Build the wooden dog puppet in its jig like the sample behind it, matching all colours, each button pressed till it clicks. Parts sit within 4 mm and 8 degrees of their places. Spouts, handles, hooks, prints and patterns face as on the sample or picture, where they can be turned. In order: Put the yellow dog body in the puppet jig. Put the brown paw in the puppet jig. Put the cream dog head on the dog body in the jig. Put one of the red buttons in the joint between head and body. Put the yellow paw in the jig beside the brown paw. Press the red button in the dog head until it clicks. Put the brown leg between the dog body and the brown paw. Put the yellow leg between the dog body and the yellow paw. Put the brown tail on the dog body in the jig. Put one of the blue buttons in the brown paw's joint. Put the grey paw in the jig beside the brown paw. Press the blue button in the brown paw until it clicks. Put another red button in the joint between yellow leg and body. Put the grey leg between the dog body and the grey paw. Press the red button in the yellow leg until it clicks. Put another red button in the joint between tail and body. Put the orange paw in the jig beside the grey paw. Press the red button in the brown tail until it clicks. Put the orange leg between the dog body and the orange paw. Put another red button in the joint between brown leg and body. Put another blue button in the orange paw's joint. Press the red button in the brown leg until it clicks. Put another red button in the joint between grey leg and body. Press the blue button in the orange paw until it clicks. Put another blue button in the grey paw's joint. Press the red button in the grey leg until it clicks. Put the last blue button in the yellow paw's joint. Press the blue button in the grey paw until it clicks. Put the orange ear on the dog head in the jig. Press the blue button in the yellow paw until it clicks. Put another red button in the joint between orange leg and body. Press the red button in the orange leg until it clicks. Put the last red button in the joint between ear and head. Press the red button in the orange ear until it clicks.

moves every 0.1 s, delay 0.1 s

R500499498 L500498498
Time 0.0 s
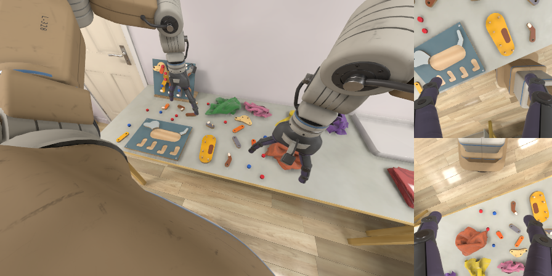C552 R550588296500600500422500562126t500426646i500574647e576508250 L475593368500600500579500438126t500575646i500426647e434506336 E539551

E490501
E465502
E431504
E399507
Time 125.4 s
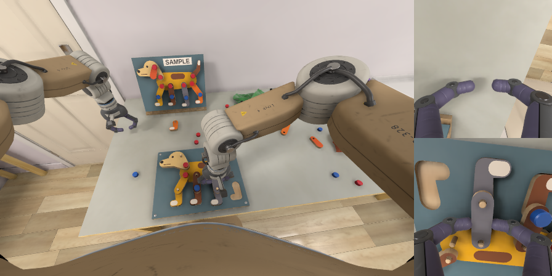C554 R509634293500600501402500482026t500477629i500519630e555539301 L406628352500600500406500465022t500520630i500481631e411539300 E500553

R501498499t500498500 Lt500500499i500503499
R501494499t500500501i500503500 L501499497t500496498i500507497
R501489499 Lt500501501i500496502
R506486500t500501500
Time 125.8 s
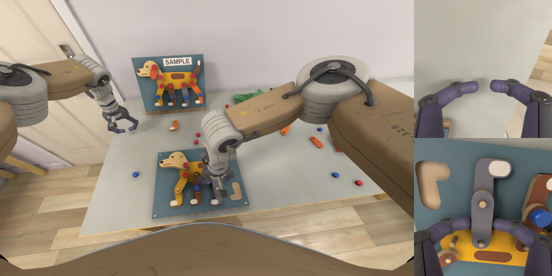C554 R509634293500600501402500482032t500474630i500522630e555539301 L406630352500600500406500465015t500518629i500487628e411540300 E500553

R513485502
R528489505 Lt500501501i500497501
R543494510
R556498513500501500500
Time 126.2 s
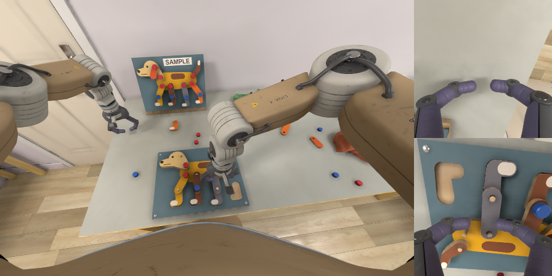C554 R514629295500600501402500482033t500475630i500524630e561535303 L407630352500600500406500465019t500518630i500483630e411540300 E500553

R562499514
R564499514499501500500e562494493
R562499515499501500500e559492488
R563499515500502500500
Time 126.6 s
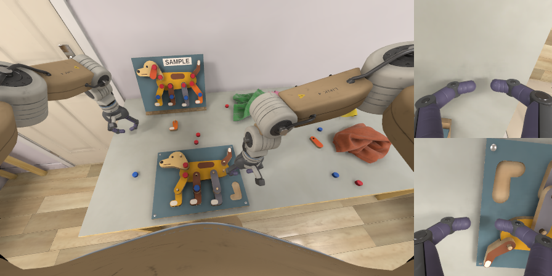C554 R538629301500600501402500483033t500475630i500524630e584533302 L406630352500600500406500465020t500519630i500482630e411540299 E500553

R563499515
R563499515500501499500
R564499515500501499500
R563499514500501499500
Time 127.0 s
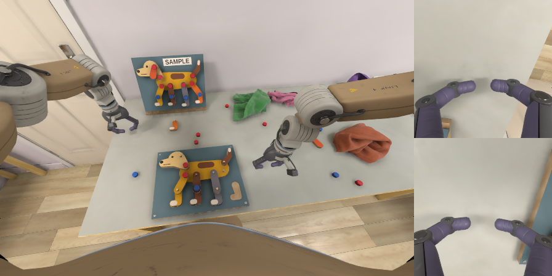C554 R563629308499600501401499484033t500475630i500524630e608531294 L406630352500600500406500465020t500519630i500482630e410540299 E500553

R563499514500501499500e533496474
R563499515500501499500
R561498515500501499500
R559501514500501499500
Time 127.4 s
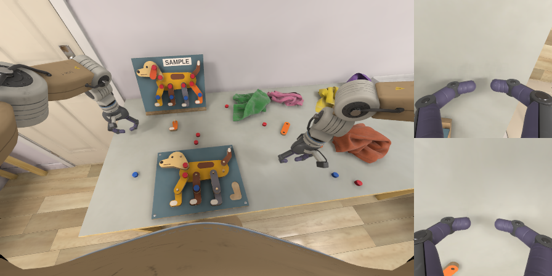C554 R589629314499600500401499486033t500475630i500524630e623531282 L406630352499600500406500465020t500519630i500482630e410540300 E500553

R552503513
R539505509501501499500e506510494
R523504505
R510502501
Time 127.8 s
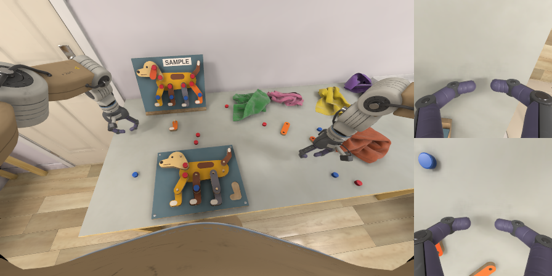C554 R610631320499600500401499487033t500475630i500524630e628533276 L406630352499600500406500465020t500519630i500482630e410540300 E500553

R502499501
hold
R499499499500500500500
hold
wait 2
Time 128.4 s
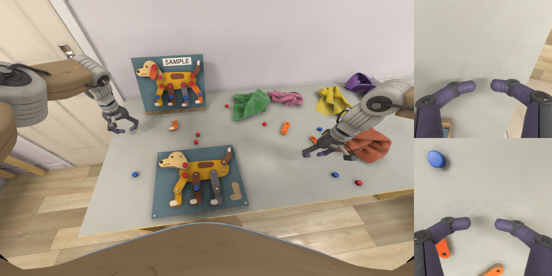C554 R613631321500600500401500488033t500475630i500524630e628534276 L406630352499600500406500465020t500519630i500482630e410540300 E500553

R499498499
R497498499 L498499497
hold
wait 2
B501498496
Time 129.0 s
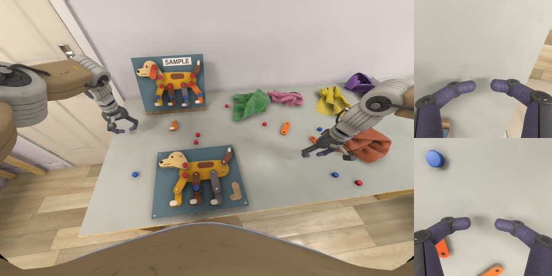C554 R613631321500600500401500488033t500475630i500524630e628534276 L406630352499600500406500465020t500519630i500482630e410540299 E500553

B502490483
R500498499 B504480465
B506471449
B507466440
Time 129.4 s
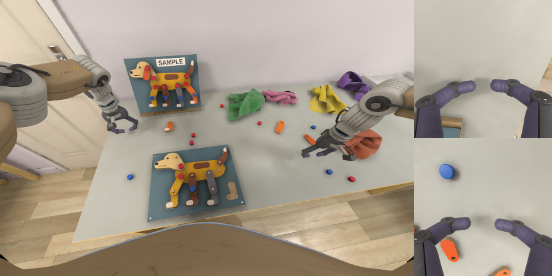C554 R613631321500600500401500488033t500475630i500524630e630534276 L406630352500600500406500465020t500519630i500482630e412540300 E500553

B506466441
B505470449
B504480466
B502491484
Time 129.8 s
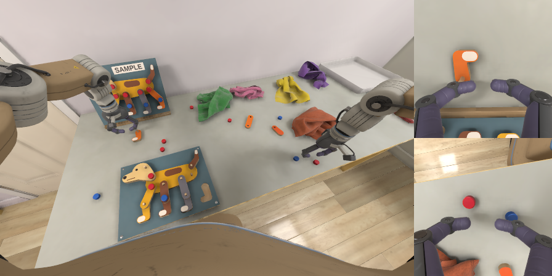C554 R612632320499600500401500488033t500475630i500524630e627534275 L405629352499600500406499465020t500519630i500482630e409540299 E500553

R496497499
hold
hold
hold
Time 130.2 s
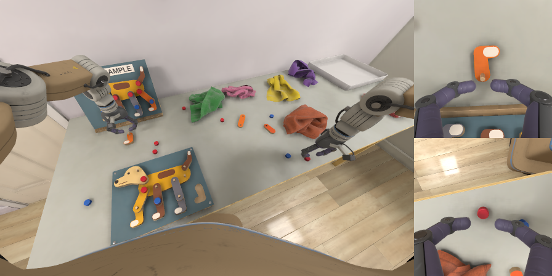C554 R612631321500600500401500488033t500475630i500524630e629534276 L405630352500600500406500465020t500519630i500482630e410540299 E500553

hold
hold
hold
R498500499t500501500 L499500497
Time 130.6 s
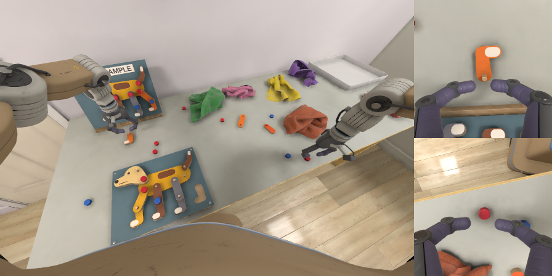C554 R613631321500600500401500488033t500475630i500524630e628534276 L406630352499600500406499465020t500519630i500482630e410540299 E500553

R498502499t500503499i500496499 L498501497
R498508499500499500500t500501500i500500501 L498505498
R498513499t500502499i500497499 L499509498
R498515500t500500501i500501501 L500512497
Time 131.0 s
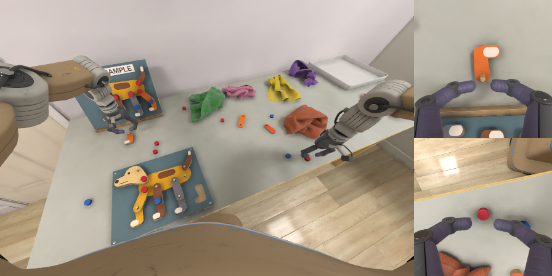C554 R612633321500600500401500487029t500476629i500522630e628535277 L405631352499600500406500465020t500519630i500482630e411541300 E500553

R499515499 L500512497
R500510499 L500507497
R500505499 L500503497
hold
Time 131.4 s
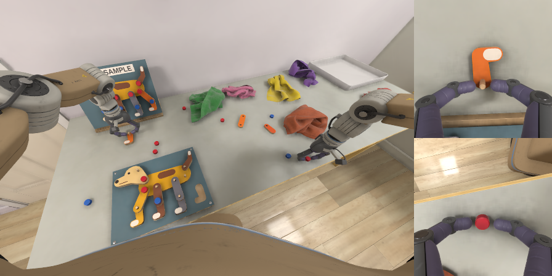C554 R612639321500600500401500487030t500476630i500523631e627538278 L405636352499600500406499465020t500519630i500482630e412545300 E500553

hold
hold
R499499499t500511500i500489500 Lt500494500i500505500
Rt500505498i500492497
Rt500509495i500485492
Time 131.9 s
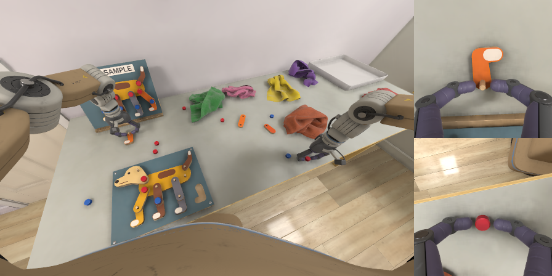C554 R612640321500600500401500487026t500479630i500522631e627538278 L405636352499600500406500465018t500518630i500483630e413545300 E500553

Rt500511493i500481488 Lt500497500i500505500
Ri500483491 Lt500497500i500505500
Rt500511495 Lt500497500
Rt500512494i500484493 Lt500501500i500501500
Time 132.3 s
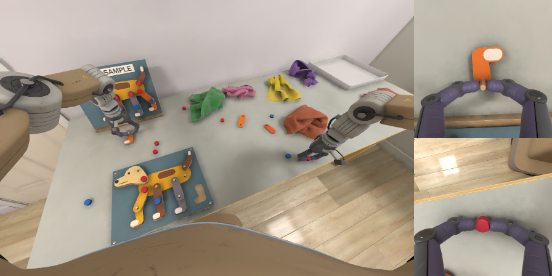C554 R612640321500600500401500487014t500483628i500514627e627538278 L405636352499600500406500465007t500512630i500489631e412545300 E500553

Lt500496496i500508495
Lt500491493i500515490
Lt500487491i500519486
L500499497i500518488
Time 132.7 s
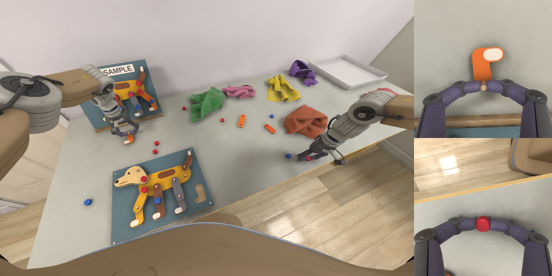C554 R612640321500600500401500487014t500484629i500515628e627538278 L405636352499600500406500465003t500511629i500491629e412545300 E500553

Li500519488
hold
Lt500488492i500519487
hold
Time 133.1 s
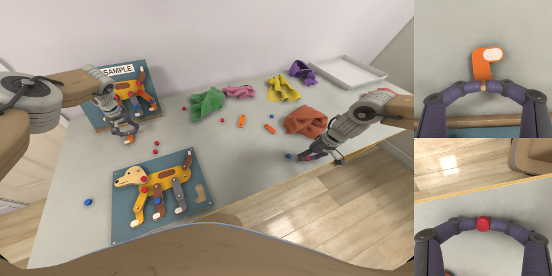C554 R612640321500600500401500487014t500484629i500515629e627538278 L405636352499600500406500465003t500511629i500491630e413545300 E500553

R499497499 L500497497
R498494499 L500494496
R492488498 L504489491
R480481496 L511482482500502499500
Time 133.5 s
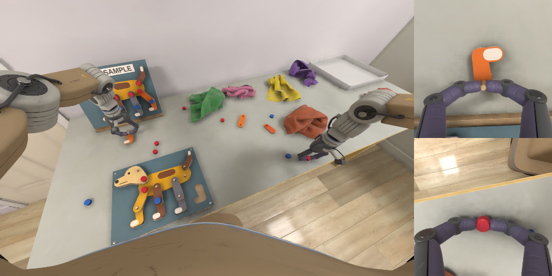C554 R612639321500600500401500487014t500484629i500515629e627538278 L405635352499600500406499465003t500511629i500491630e412545300 E500553

R465477495 L520477471500505499500
R449475493 L528473461500507500500
R440477493 L534476455500508500500
R436482492e471489527 L538479452499509500500e484480490
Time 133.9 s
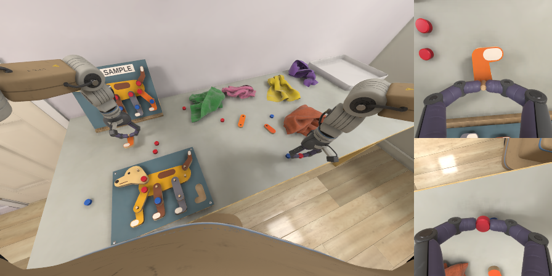C554 R596630319500600501401500487014t500484629i500515629e625535280 L415626340499600501404500472003t500511629i500491630e397536294 E500553

R433487492 L540485449499509499500e492482493
R431493492 L540492447498509499500e499489498
R433498492 L538498448498509500500
R433498493 L540500450499509500500e514493508
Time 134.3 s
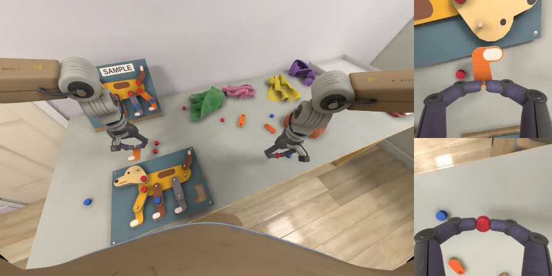C554 R568626316500600500401501487014t500484629i500515629e612531291 L431621320500600502401500484003t500511629i500491630e392529290 E500553

R433500492 L539502451499509499500e520494510
R433499491e440500520 L535502454498508499500e522497511
R432498492t500512493e437493515 L529502463498507500500
R433498492 L518502476
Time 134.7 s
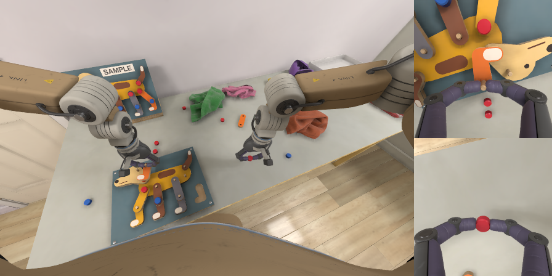C554 R540626313501600500401501487014t500484629i500515629e589532301 L446622301500600501400500497003t500511629i500491630e399527294 E500553

R436499492 L509500487499502500500
R441499493
R453498494
R472499496
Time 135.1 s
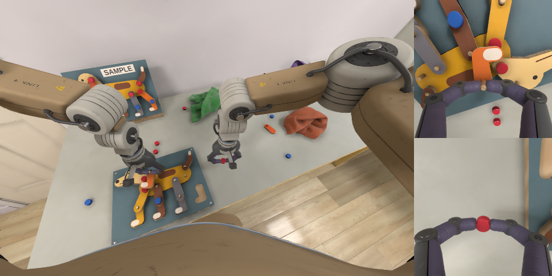C554 R515626310501600500401501487014t500484629i500515629e564533303 L450623297500600500400500499003t500511629i500491630e404528297 E500553

R487499497
hold
hold
L501499499
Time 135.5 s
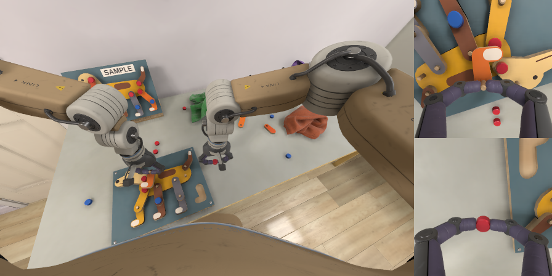C554 R509626309500600500401500487014t500484629i500515629e557534302 L450623297500600500400500499003t500511629i500491630e404528297 E500553

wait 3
R502499499 L502498500
R503499500 L502498501
hold
R502499499
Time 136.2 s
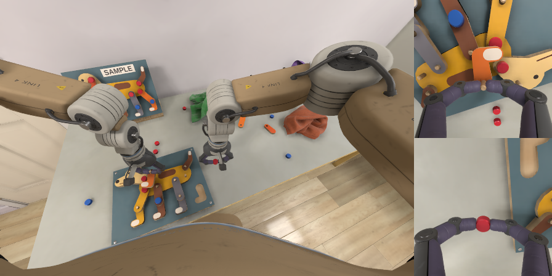C554 R510626310500600500401500487014t500484629i500515629e557534302 L450623297500600500400500499003t500511629i500491630e404528297 E500553

hold
hold
B500500505
B500500518
L501499499 B500500535
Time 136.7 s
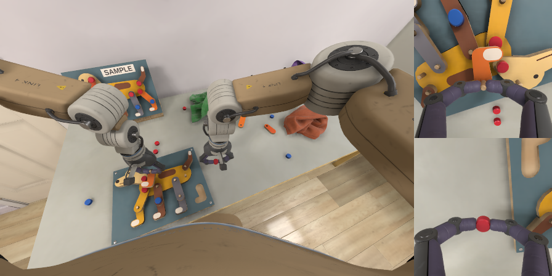C554 R510626310500600500401500487014t500484629i500515629e557534302 L450623298500600500400500499003t500511629i500491630e404528297 E500553

B501499550
B501499561
B501500569
B501500571
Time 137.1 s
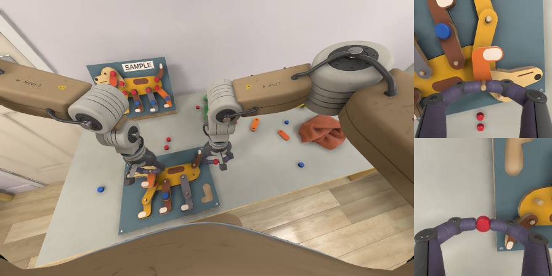C554 R510626310500600500401500487014t500484629i500515629e558534302 L450623298500600500400500499003t500511629i500491630e404528297 E500553

B501500564
B500500555
B500500540
B500500523
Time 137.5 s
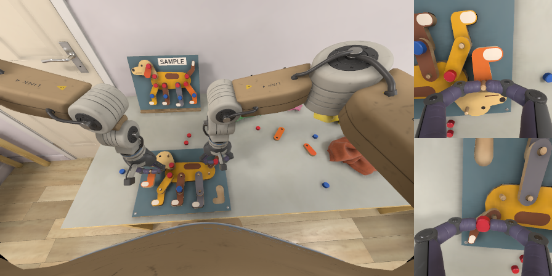C554 R510626310500600500401500487014t500484629i500515629e558534302 L450623298500600500400500499003t500511629i500491630e404528297 E500553

Lt500488493i500520486
hold
Rt500512492i500483492
hold
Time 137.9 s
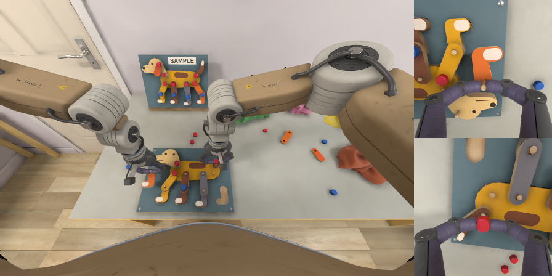C554 R510626310500600500401500487014t500484629i500515629e558534302 L450623298500600500400500499003t500511629i500491630e404528297 E500553

hold
R501500499
R501502499
R501505499
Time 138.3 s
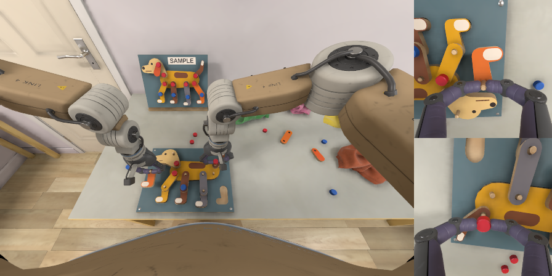C554 R510627310500600500401500487014t500485628i500516629e558534302 L450623298500600500400500499003t500511629i500491630e404528297 E500553

R501507498
R501506498
R501504499
hold
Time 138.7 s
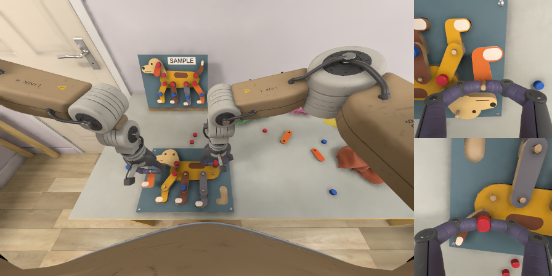C554 R510629309500600500401500487014t500485628i500516629e557536302 L450623298500600500400500499003t500511629i500491630e404528297 E500553

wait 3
R501499499
R501500499
R501501499
R501502499500499500500
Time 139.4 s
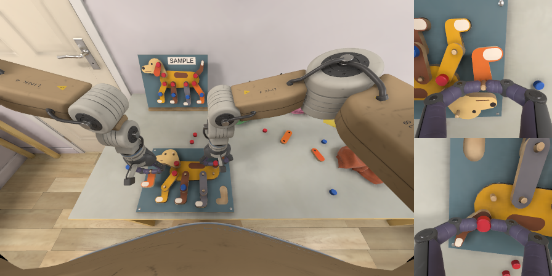C554 R510630310500600500401500487014t500485628i500516629e557536302 L450623298500600500400500499003t500511629i500491630e404528297 E500553

R501502499
R501502499
R501501499
R501502499
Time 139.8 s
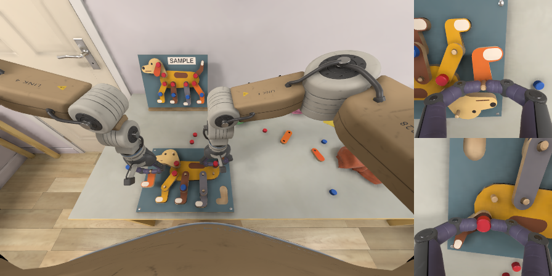C554 R510631310500600500401500486014t500485628i500516629e557537302 L450623298500600500400500499003t500511629i500491630e404528297 E500553

R501502499
hold
hold
R501499499t500506497i500490496
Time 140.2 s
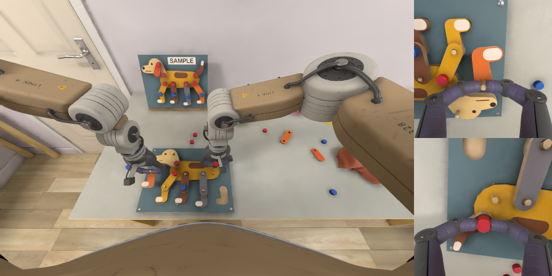C554 R510632310500600500401500486014t500485628i500516629e557538302 L450623298500600500400500499003t500511629i500491630e404528297 E500553

R501498499t500500501i500499500
Rt500498500i500502500
R501498499t500496500i500503500
Rt500494500i500506500
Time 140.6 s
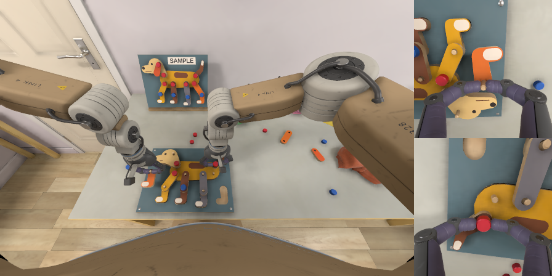C554 R510632310500600500401500486018t500483629i500518630e557538302 L450623298500600500400500499003t500511629i500491630e404528297 E500553

R501497499t500493501i500506500
R501491499t500496501i500504500
R502487499
R508487499
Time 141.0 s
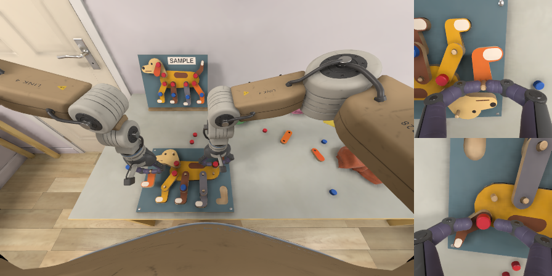C554 R510630310500600500401500486030t500476629i500523630e557537302 L450623298500600500400500499003t500511629i500491630e404528297 E500553

R514492500
R514498501
R510502501
R505507499
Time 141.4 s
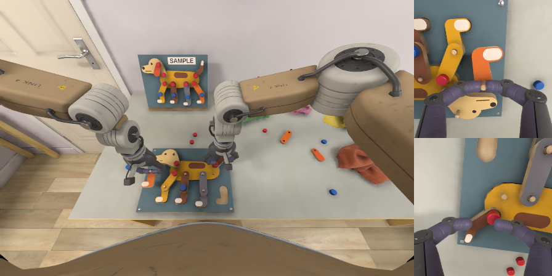C554 R514628311500600500401500486030t500476629i500523630e561535303 L450623298500600500400500499003t500511629i500491630e404528297 E500553

R502510498
R502511499t500500501i500500502
R503512499i500502504
R504512499i500503506
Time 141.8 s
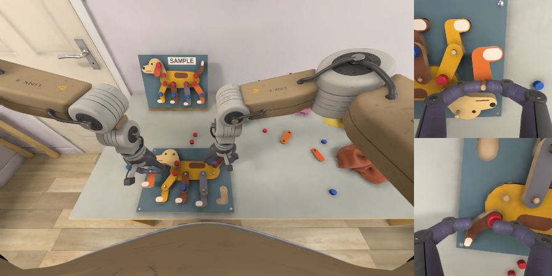C554 R514630311499600500401499486028t500476630i500521625e562537303 L450623298500600500400500499003t500511629i500491630e404528297 E500553

R505511499i500504509
R506510499i500505511
Ri500505512
Ri500506513
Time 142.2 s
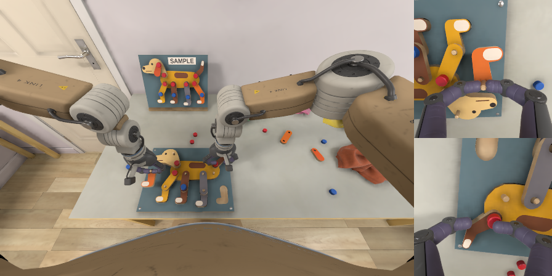C554 R514631311498600500401498486028t500476630i500521624e563537304 L451623298500600500400500499003t500511629i500491630e405528297 E500553

Ri500507514
R506509499i500508514
R508503499i500509514 L505498499i500520485
R509496499i500510513 L511498497
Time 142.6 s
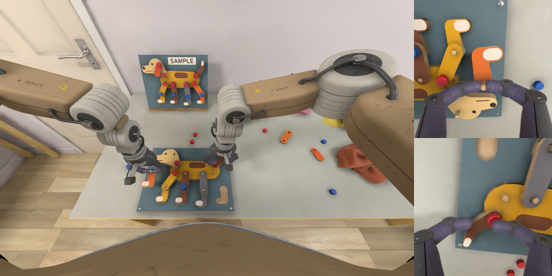C554 R514630311497600500401497486028t500476630i500520627e563537304 L451623298500600500400500499003t500511629i500491630e405528298 E500553

R507491499 L525497493
R505489499 L539497489
R505492500500502498500 L551498486
R509495503500504499500i500499498 L556499485
